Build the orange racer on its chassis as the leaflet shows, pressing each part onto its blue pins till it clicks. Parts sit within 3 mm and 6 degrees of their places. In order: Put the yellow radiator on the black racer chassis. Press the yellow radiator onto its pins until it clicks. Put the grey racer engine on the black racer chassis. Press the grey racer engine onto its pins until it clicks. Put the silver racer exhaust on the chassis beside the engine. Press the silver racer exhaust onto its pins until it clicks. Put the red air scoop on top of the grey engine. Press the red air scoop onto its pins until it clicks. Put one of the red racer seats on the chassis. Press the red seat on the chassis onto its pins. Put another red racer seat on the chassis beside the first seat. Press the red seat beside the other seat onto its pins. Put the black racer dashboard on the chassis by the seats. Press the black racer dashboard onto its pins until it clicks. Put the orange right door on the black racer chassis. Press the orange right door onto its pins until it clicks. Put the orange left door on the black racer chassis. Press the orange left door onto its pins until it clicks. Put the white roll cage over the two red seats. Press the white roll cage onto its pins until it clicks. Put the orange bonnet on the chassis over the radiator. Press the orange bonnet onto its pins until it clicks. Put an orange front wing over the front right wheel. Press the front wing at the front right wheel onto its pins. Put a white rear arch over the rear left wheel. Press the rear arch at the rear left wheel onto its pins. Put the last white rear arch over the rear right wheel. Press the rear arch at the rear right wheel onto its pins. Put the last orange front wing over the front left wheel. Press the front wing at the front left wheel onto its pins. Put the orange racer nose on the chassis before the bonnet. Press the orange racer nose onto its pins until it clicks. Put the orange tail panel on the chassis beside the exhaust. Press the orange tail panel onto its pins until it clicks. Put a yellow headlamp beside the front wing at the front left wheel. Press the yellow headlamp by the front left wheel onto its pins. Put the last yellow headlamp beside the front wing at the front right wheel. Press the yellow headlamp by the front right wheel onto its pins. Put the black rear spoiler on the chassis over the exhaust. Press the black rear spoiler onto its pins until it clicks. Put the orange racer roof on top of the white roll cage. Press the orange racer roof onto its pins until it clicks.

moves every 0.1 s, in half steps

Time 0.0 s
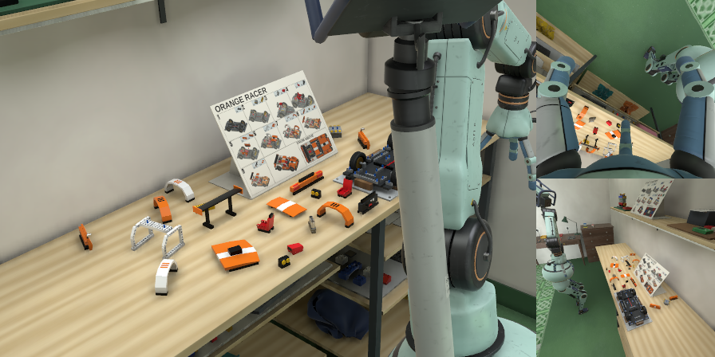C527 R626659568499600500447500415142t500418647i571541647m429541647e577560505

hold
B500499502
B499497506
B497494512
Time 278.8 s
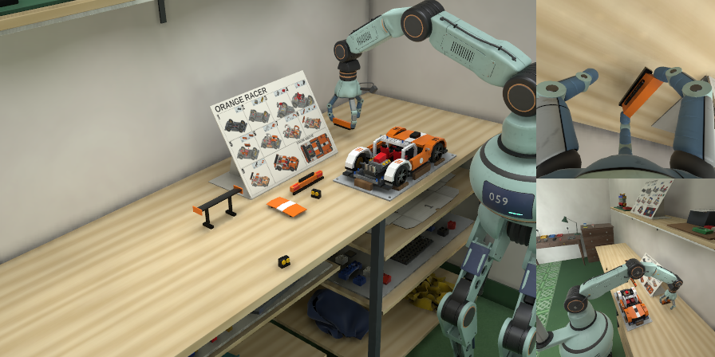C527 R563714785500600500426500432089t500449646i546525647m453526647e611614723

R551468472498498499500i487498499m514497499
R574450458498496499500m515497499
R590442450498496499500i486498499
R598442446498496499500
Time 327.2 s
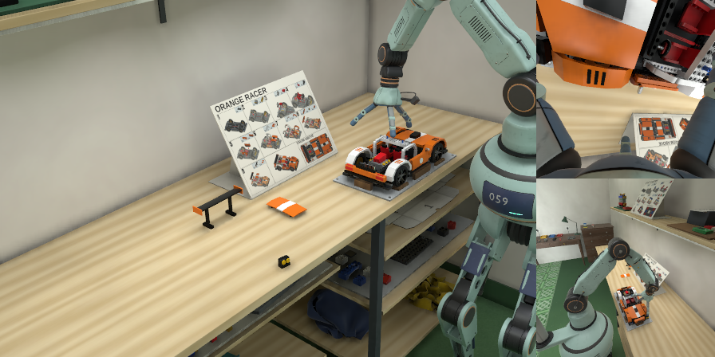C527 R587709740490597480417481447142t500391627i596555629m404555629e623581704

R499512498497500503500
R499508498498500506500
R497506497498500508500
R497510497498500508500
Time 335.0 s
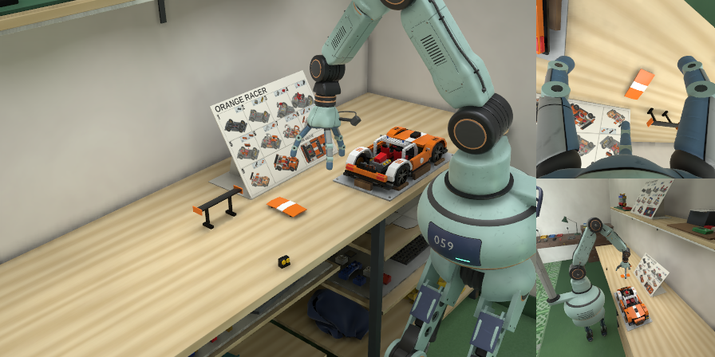C527 R531693662492599485425484435142t500419647i570541646m430540646e578568628

R481512439502490501500t500504500i489493500m511494500
R481512439504490499500t500504500i490494500m510494500
R479512440504490499500t500505500i490494500m510495500
R481512441502490501500t500510500i490494500m510494500
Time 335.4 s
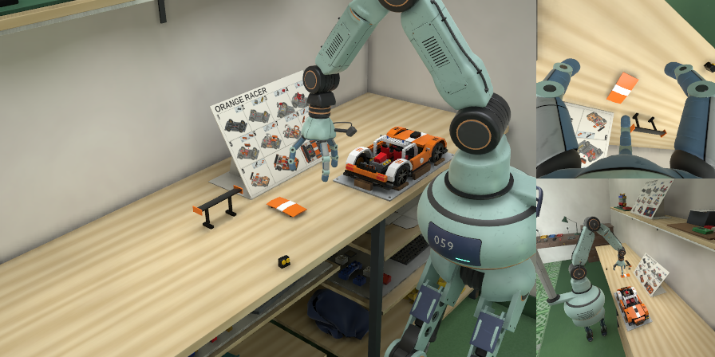C527 R526696649493599488431486429121t500425647i557533647m443533647e576568621

R481512441502490501500t500510500i490494500m510494500
R479510440504488501500t500510500i490494500m510494500
R479510440504490499500t500509500i490494500m510494500
R481512441502490499500t500509500i490494500m510494500
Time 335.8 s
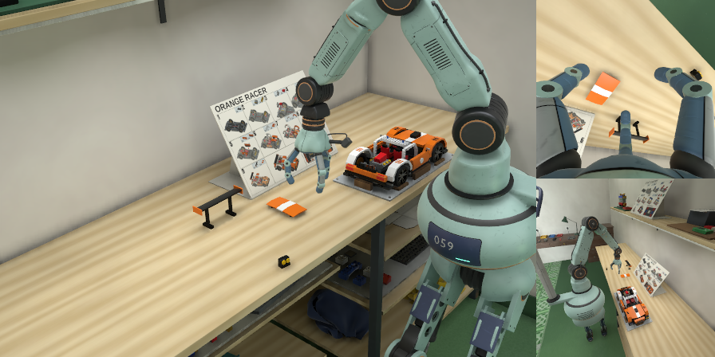C527 R522698635495599490436489424094t500438647i545526647m455526647e574568614

R481512441502490501500t500509500i490494500m510494500
R481512441504490501500t500509500i489494500m510494500
R481512439504490499500t500510500i491495500m510495500
R481510439502490499500t500510500i495497500m505498500
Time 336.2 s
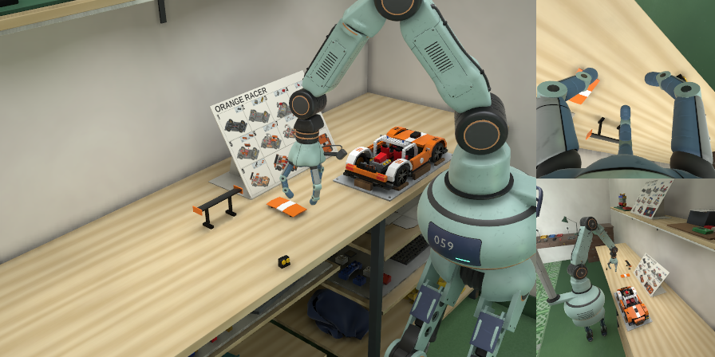C527 R518701622496600493443492419068t500450647i533519647m467519647e571570608

R479510440502488499500t500511500i497498500m504498500
R479512440502488499500t500512500
R481512441502490501500t500504499i493496498m506496498
R479510438502490501500t500515496i479488492m520488492
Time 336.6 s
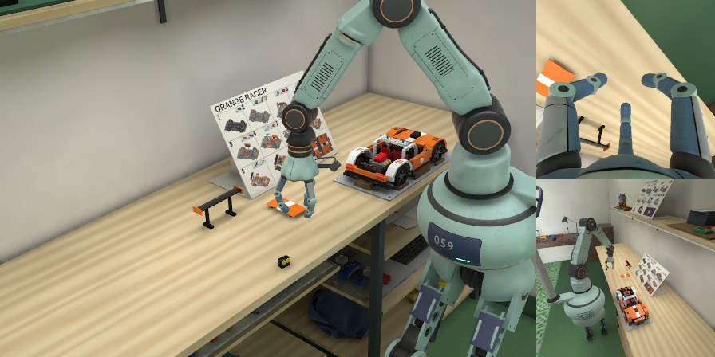C527 R513704609497600495449494414053t500463647i529516647m471517646e568572602

R481512439502490499500t500505499i495497499m505497499
R479512438502490499500t500514497i490494496m511494496
R479512440502490499500t500496502i512507504m488507504
R481512441502490499500
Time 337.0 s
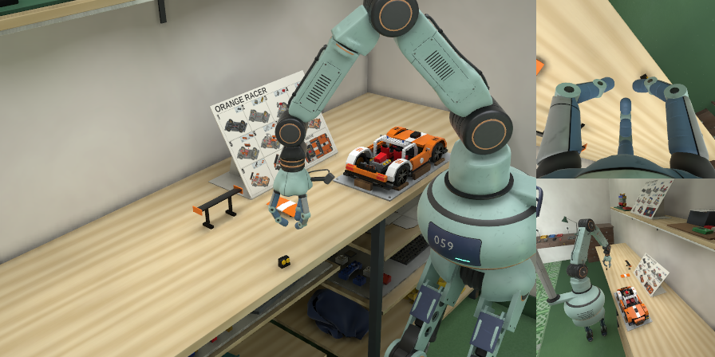C527 R509706595499600497456497410030t500473645i518510643m482511643e565575595

R481510441502490499500
R480512443502490499500
R485524455502492499500
R491532471502494501500
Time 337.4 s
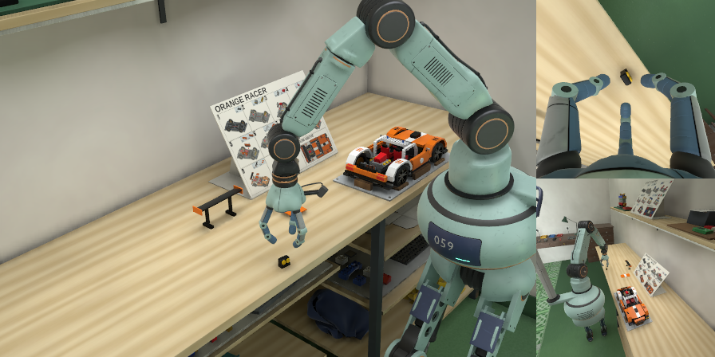C527 R505710583501600500463500407051t500466647i529516647m471517647e561580589

R495520486
R499506496
hold
hold
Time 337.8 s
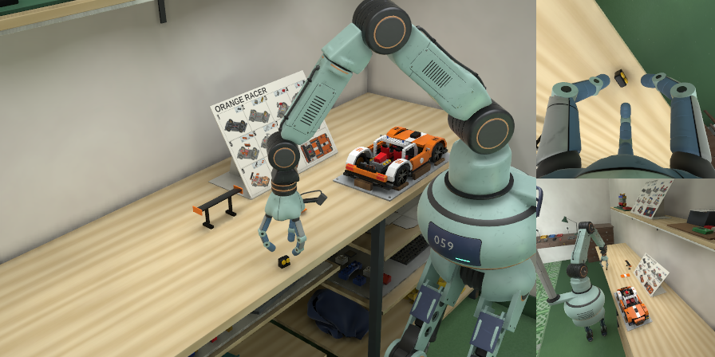C527 R504713581500600500464500407052t500466647i529516647m470517647e559582588

R501522498498504499500
R501544496498506499500t500506500i495497500m505497500
R501550498500504500500t500502500i498499500m502499500
R501542498t500506499i492496498m507496498
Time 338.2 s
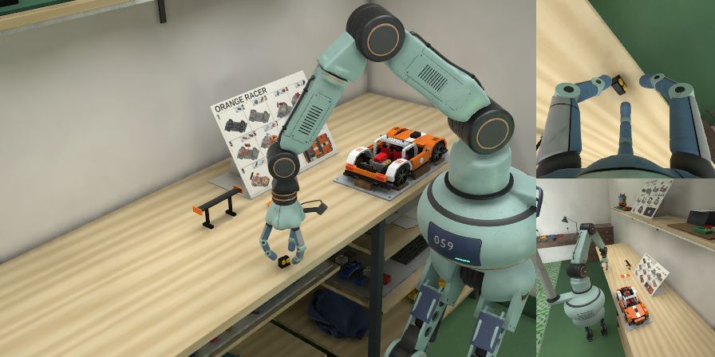C527 R505720581500600499461500408045t500470647i526515647m473516647e555586587

R500524500t500505500i495498500m504497500
R500508500i496498500
Rt500504501i497498501m502499501
Rt500504500m504498500
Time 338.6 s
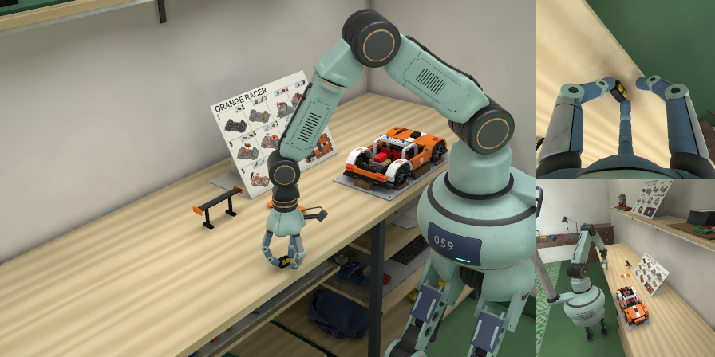C527 R505723581500600500461500408035t500475647i522513646m477513647e554588586

Rt500505498i494497498m506497498
Rt500501500i499499500m503499500
Rt500505498i495497498m505496498
Rt500509497i491494496m510493496
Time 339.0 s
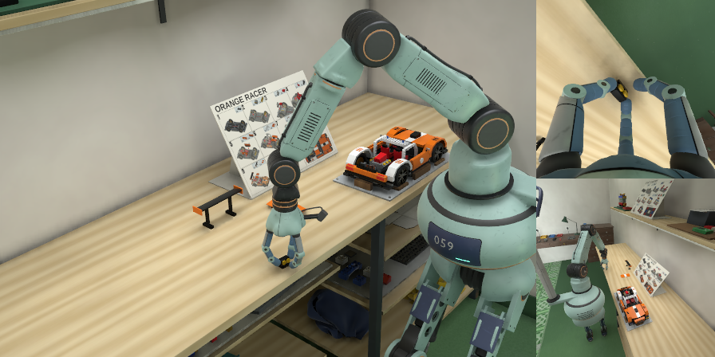C527 R505723581500600500461500408029t500477647i518510646m480513646e554588586

Rt500512495i488493494m512491494
R500496500t500509497i493496497m509492495
R500480500t500506498i499500500m505491497
R500464500t500504499i504503503m502491498
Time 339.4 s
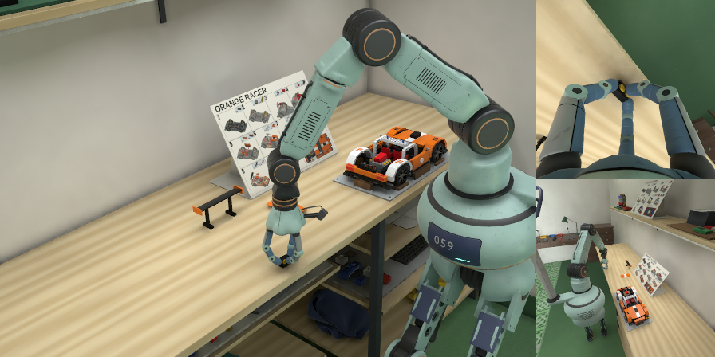C527 R505721581500600499461499408019t500479646i508505642m483514646e555587587

R502458501t500503499i506503503m500493499
R500462500t500503499i506503502m500494499
R500478500t500502499i505502502m500496499
Ri503502501
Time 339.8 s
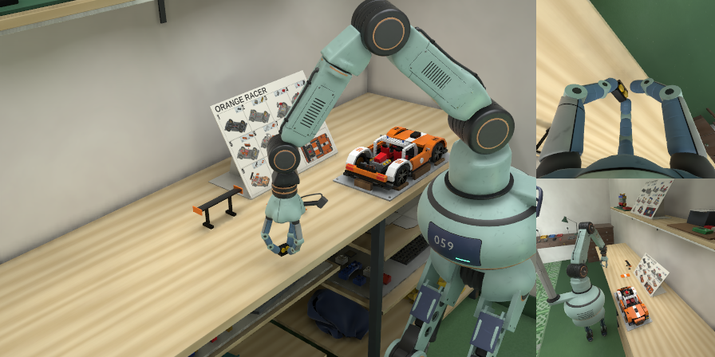C527 R505714581500600499461499408026t500478647i515508645m479512647e559583588

R500500500i502502501m501497499
Rt500502500i502501501m501498500
R501498504501502498500
R511494522500512500500t500502499m503497499
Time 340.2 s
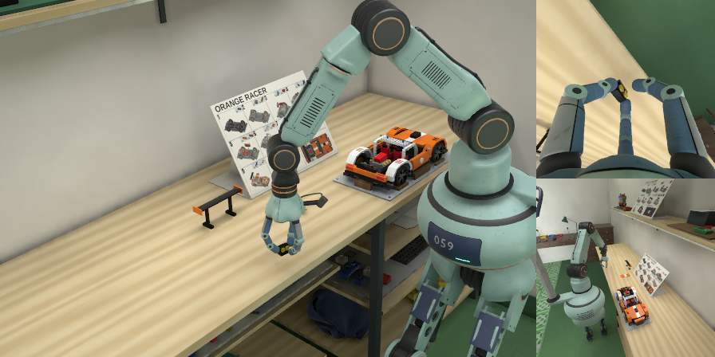C527 R505714581501600500461500408029t500478647i517510646m478513647e559583588

R519488543500526500500m503498499
R530480564502538501500
R537476578502546501500t500501500m502498499
R539474583501548502500i501501500
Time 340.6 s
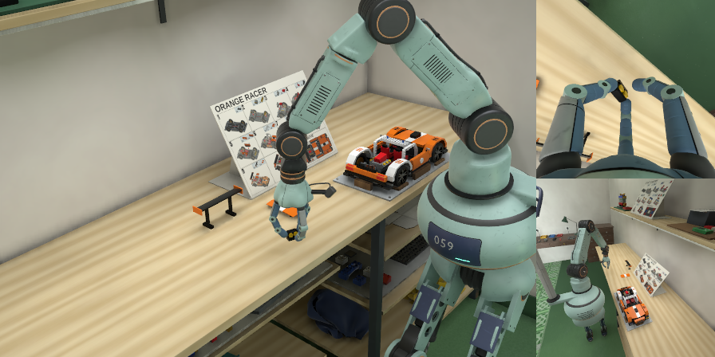C527 R511710594500600500438500422029t500478646i517510646m479513647e563577594

R541474586503550503500
R541474586504550501500
R541474586502550501500
R539476585501550502500
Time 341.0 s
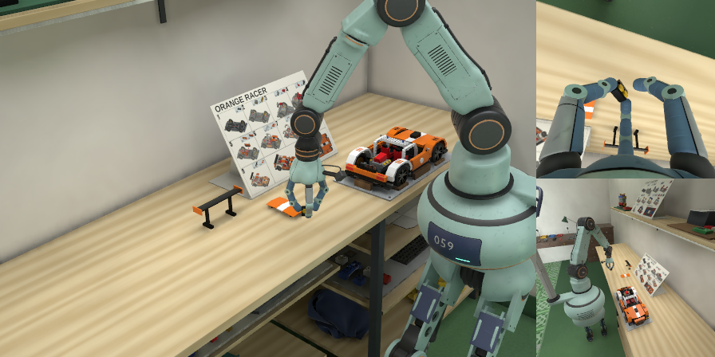C527 R520704613498600502413499450030t500477647i518510646m479513647e571570601

R541476586501550502500m501498499
R541474586502550501500
R541474586502552501500
R542476582501552502500
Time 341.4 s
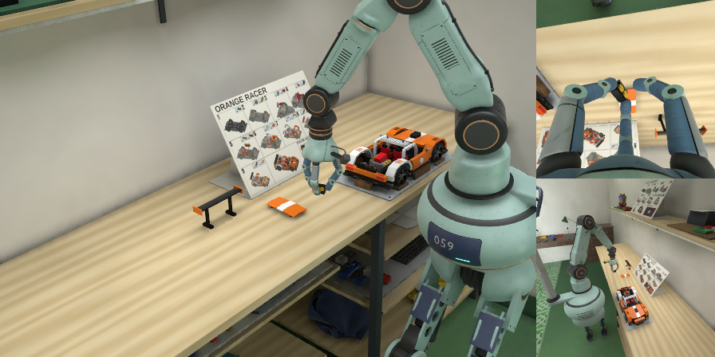C527 R529698632497600503401498488030t500477647i518511646m479513647e578565608

R544478581501550502500
R545480579501552502500
R547482577501554502500
R550482576503556503500
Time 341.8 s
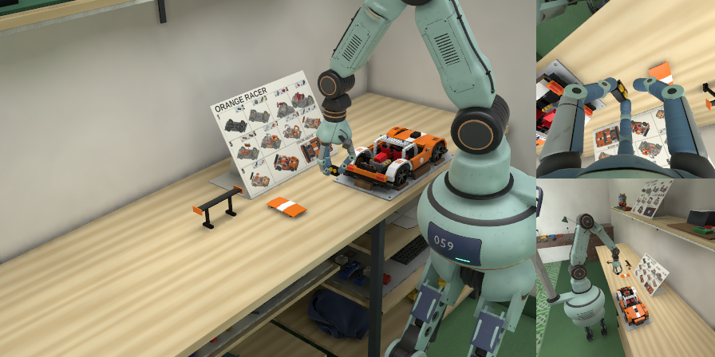C527 R539694650496600504404495527030t500477647i518511646m479513646e584563614

R553484572501556502500
R556486569501556504500
R556488567501556504500
R557488565501558504500
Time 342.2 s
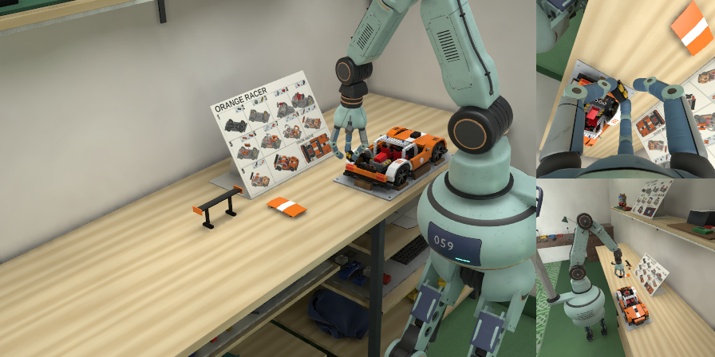C527 R551690666495600506425492565030t500477647i518511646m479513646e590561619

R557488565501558504500
R559488566501558504500
R559490566499556504500
R559490564499556504500t500502499
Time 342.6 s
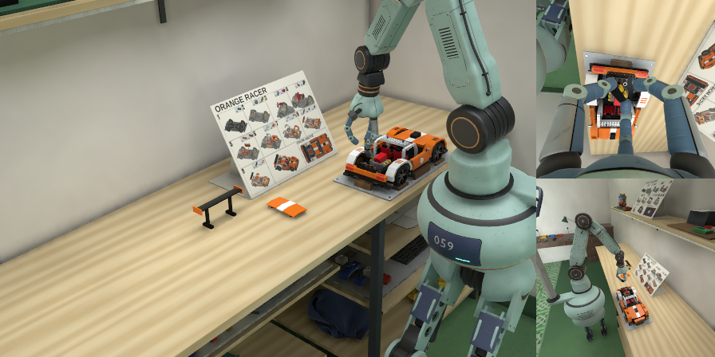C527 R564688680493600507460491591030t500477647i518511646m479513646e595560624

R559492564500558506500
R562494562500556506500i499500500
R566496562498556506500t500502499i498499499m504497499
R569498558498556506500t500504499i497498499m505496498
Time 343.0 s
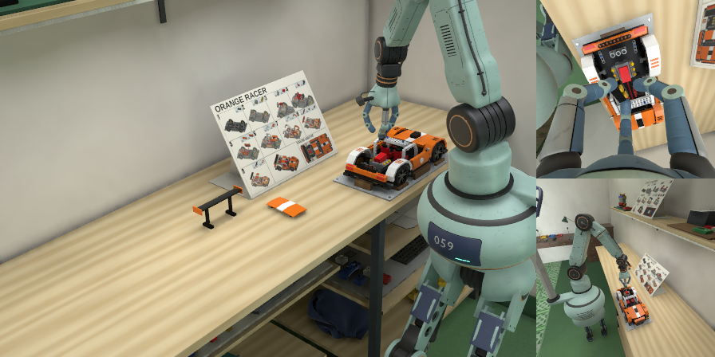C527 R578686694492599509503491600029t500478647i518510646m479513646e599560631

R572498557499554504500i497498499
R574502555499552504500
R576504554500552506500t500503499i500499500m503496499
R578504555498554508500t500502499i501501500m502497499
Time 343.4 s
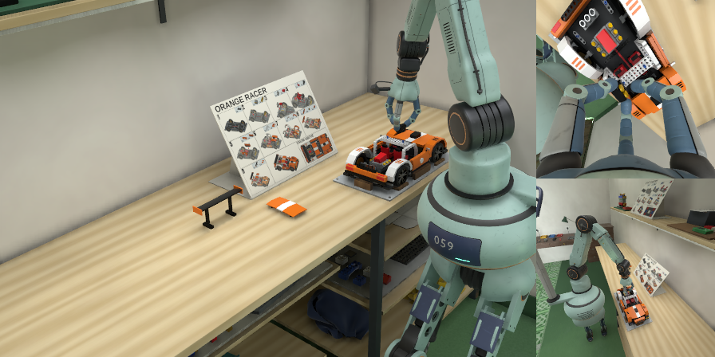C527 R594686707491599511543494590026t500478647i515509645m480513646e605561639

R578504555498552506500m501497499
R579506553498552506500i502501500
R579506553498552506500t500501500i502501501
R579506553498552508500
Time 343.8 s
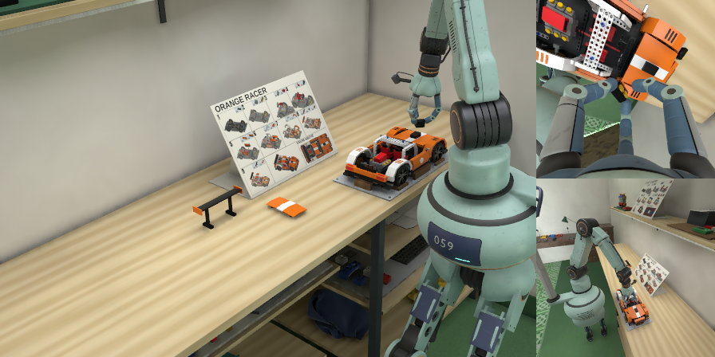C527 R610687717490599512572499569028t500478647i517510645m479513646e613564649

R577506552498552508500t500502499i499500500m503497499
R575510552498552508500i499500500m502497499
R572516549498554508500
R560528539496554507500i501500500
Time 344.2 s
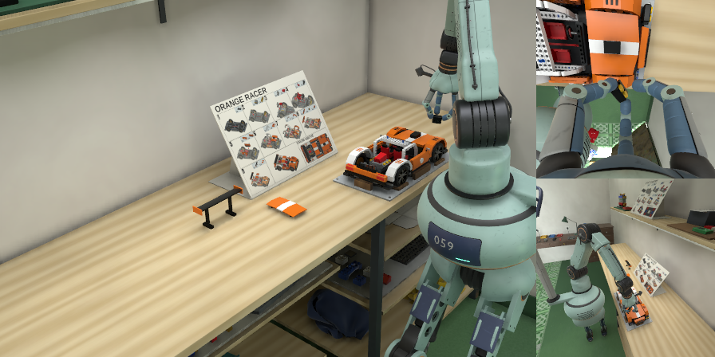C527 R629690730489598514595507531028t500478647i517510646m479512646e623568658

R545538531496554507500i500499500
R532550521498550508500t500503499i499499500m503497499
R519556514498546508500i498499499m504496499
R509550506498538506500
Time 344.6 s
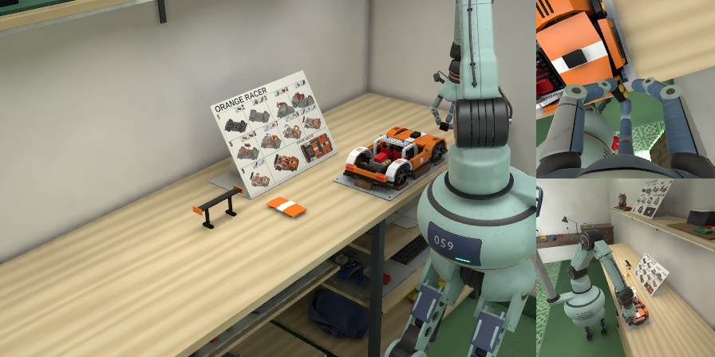C527 R637700735488598515599513492028t500478647i516509646m479512646e628575667

R504536501499526504500m503497499
R501520498499514502500i501501500m502497499
Rt500502499i502501501
Rm501498499
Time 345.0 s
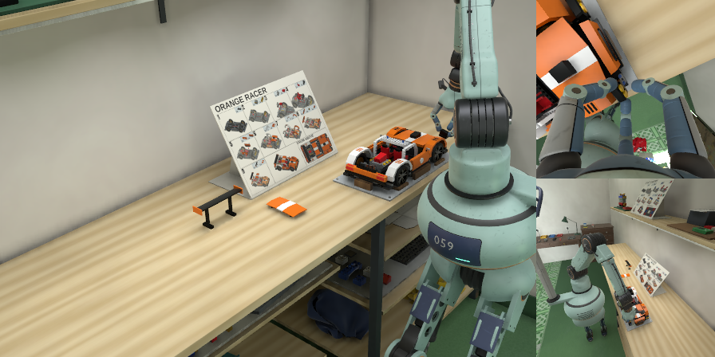C527 R637706735488598516597515479028t500478647i516509645m479512647e629578670

hold
R500502500m502497499
R501510504501500504500t500503499i498499499m504496498
R502520507500500508500t500504499i497498499m505495498
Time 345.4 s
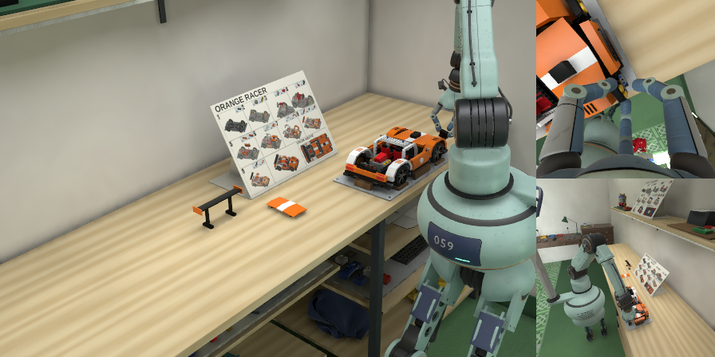C527 R637706735487598516597516480028t500478646i517510646m479513647e629578671

R503528505
R501532502499498502500
R499524502i501500500m503496499
R500516500t500503499i502501501m502496499
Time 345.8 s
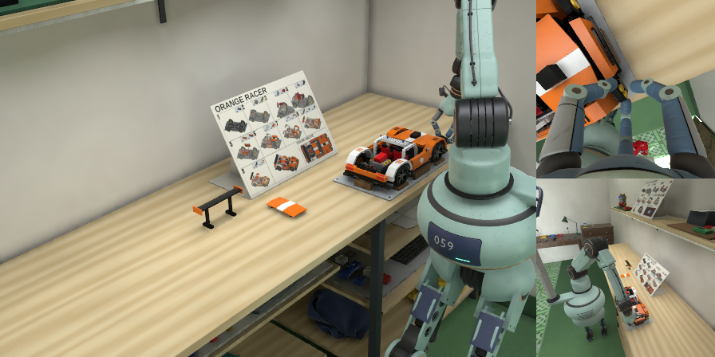C527 R637712736484598516596519480026t500478647i514508645m480512646e631582675

R500508500t500502499m502497499
Ri502502501m501497499
hold
Rt500501500i502501500m501498499
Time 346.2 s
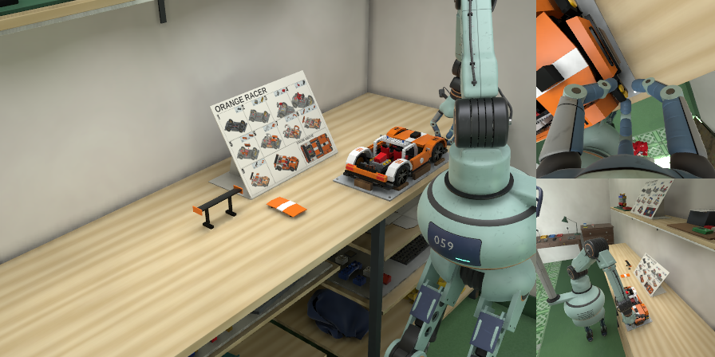C527 R637713736484597516596519480028t500478646i517510646m479513647e631583675

Ri501500500
Ri500499500m500499500
Rt500499500i500501500m499500500
Rt500497500i502502500m497502500
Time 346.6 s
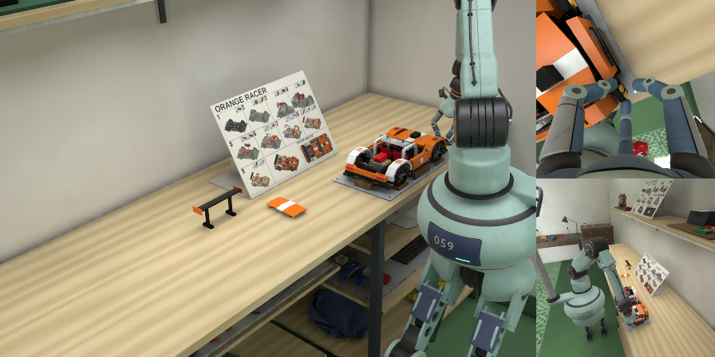C527 R637713736484597516596519480029t500478646i517510646m478513647e631583675

Rt500495500i504502500m496502500
hold
Rt500495500i502501500m499500500
Rt500495501m501500500
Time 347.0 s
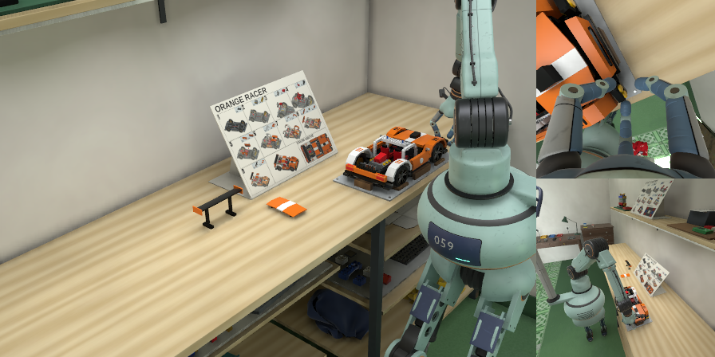C527 R637713736484597516596519480036t500476645i521512646m475515647e631583675

Rt500495501
R500500500t500494502
R502498501
R502496501t500494502
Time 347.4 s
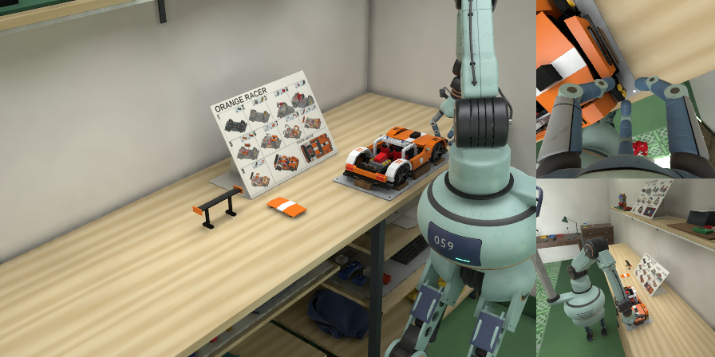C527 R638713736484597516596519480036t500474646i521512646m476515647e632583675

R502496501t500494502
hold
hold
R499500502t500496501
hold
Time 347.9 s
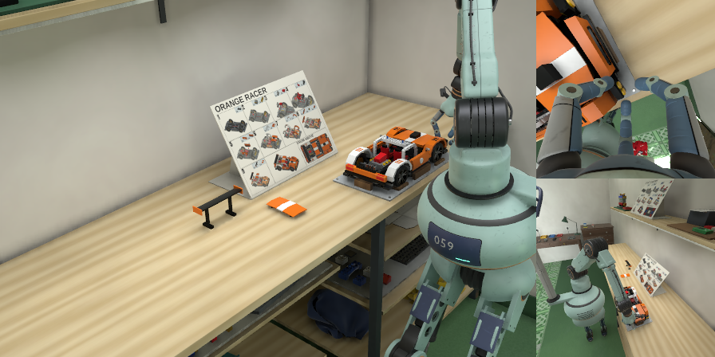C527 R638713736484597516596519480037t500472647i521512646m476515647e632582675

hold
R500490500
R498478499500498500500t500491500i507504500m495502500
R494478500501484498500t500482500i518510501m485508500
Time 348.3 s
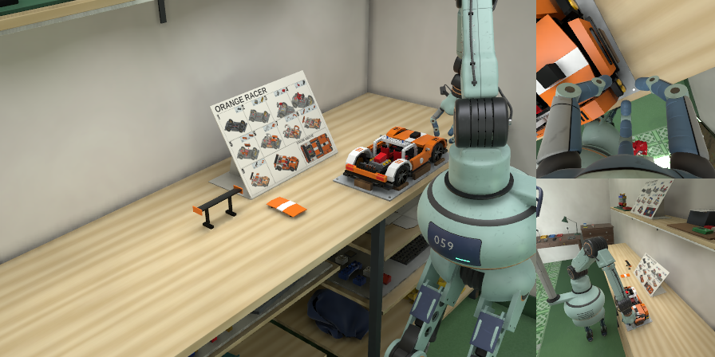C527 R638711736484597516596519481040t500469647i521512646m476515647e631581673

R490482499503468497500t500474499i527516501m475514500
R485482500504454495500t500468500i532519501m469518500
R482480499504446493500t500466499i534520499m466519499
R482478499506444493500t500464492i534520492m466519492
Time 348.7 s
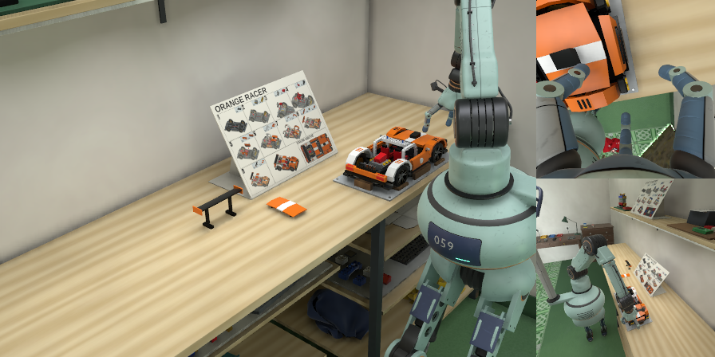C527 R635706736484598513598515513118t500431648i557533648m442534648e629579672

R482480499505444495500t500464483i534520484m466519484
R482486499504442495500t500471482i528516482m473516482
R482490499504440495500
R481494501505438495500
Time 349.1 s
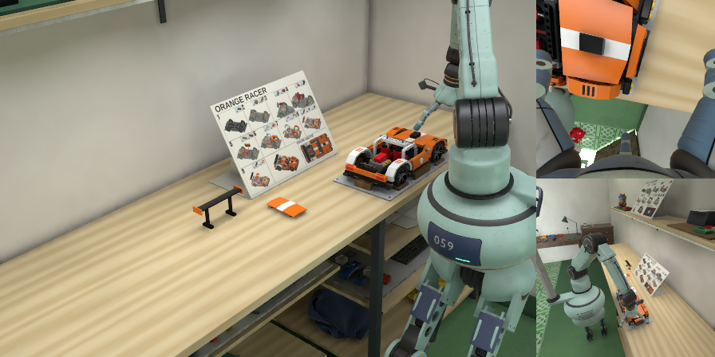C527 R631703735483598509583510555142t500396633i593554631m407554631e627578671

R480498499507436496500t500495494
R480502499507436496500
R480502499505436497500
R479500501505436497500
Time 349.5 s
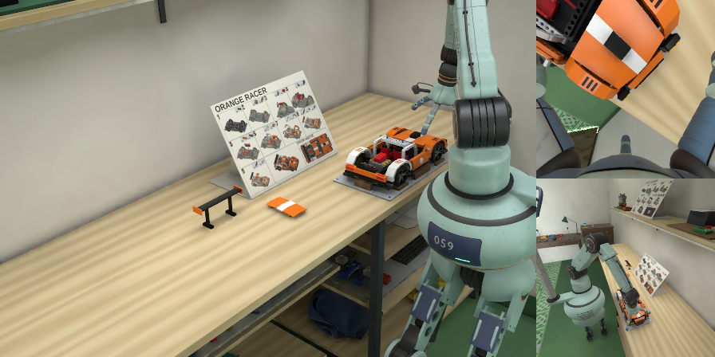C527 R626703735482598505547504588142t500391627i595555629m406554630e625579672

R479500501507438498500
R480500499506438500500
R480500499506436500500
R480502499506434500500
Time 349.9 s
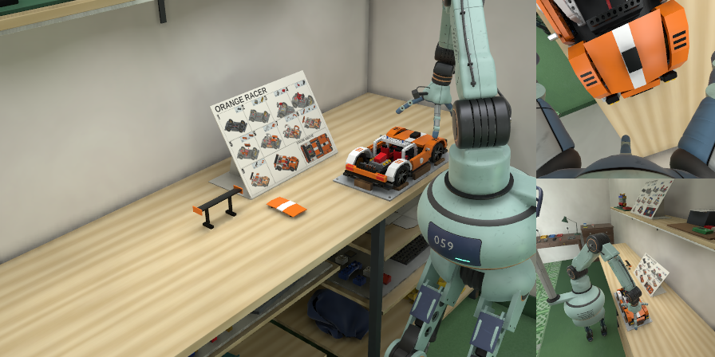C527 R622702735481598502500498600142t500391627i595555629m406554630e622579672

R480502499506436502500
R481500501506436502500
R480500499508436502500
R480500499507436504500
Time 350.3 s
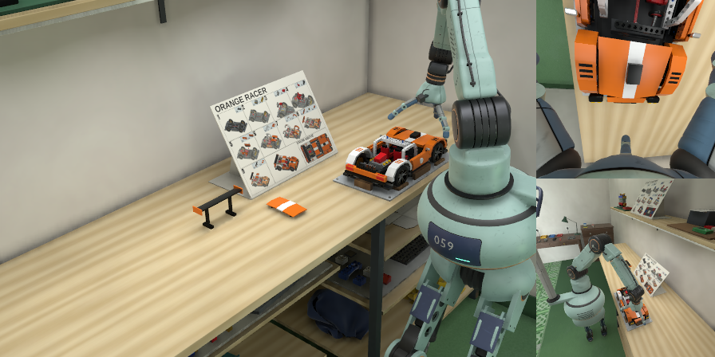C527 R617703735481598497452493588142t500391627i595555629m406554630e620581674

R480500499507438504500
R479500501507436504500
R479500501507436504500
R480502499507436506500
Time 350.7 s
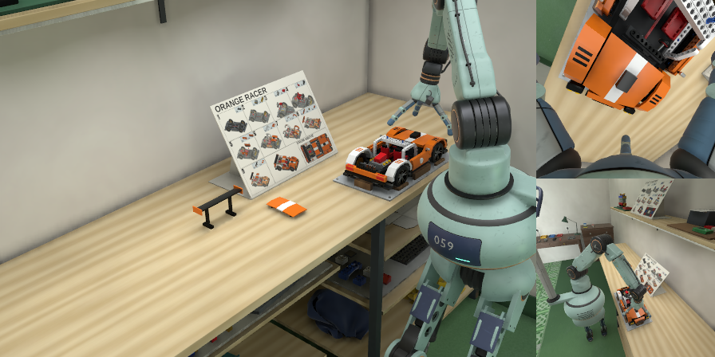C527 R612703734480598493417487555142t500391627i595555629m406554630e618582675

R482502499509436506500
R480502499509438506500
R480504499507442506500
R485518500505458505500
